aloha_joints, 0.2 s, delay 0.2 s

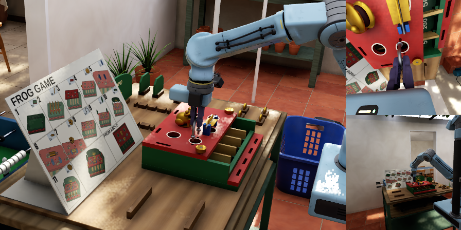R joints -69 41 -58 97 -121 -76 112, 499 269 153, 0 0 -100, -100 2 0, 6. Torso joints 532. Camera 147 1438 730, 31 -85 -42, -93 -36 5
[-1.199, 0.714, -1.016, 1.687, -2.108, -1.328, 1.951, 0.08, 0.532]

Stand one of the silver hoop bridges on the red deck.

[-1.198, 0.724, -1.014, 1.685, -2.111, -1.325, 1.943, 0.00, 0.532]
